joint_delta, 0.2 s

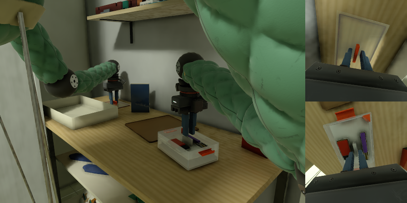R joints 28 26 -57 108 -143 100 163, 596 -29 821, 0 0 -100, 97 -23 0, 15. L joints 29 12 34 65 -6 -95 -126, 763 671 760, 0 0 -100, -100 0 0, 25. Torso joints 862. Camera 54 -447 1097, 65 71 -25, 73 -68 -1

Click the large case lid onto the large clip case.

L500500499500499500500475
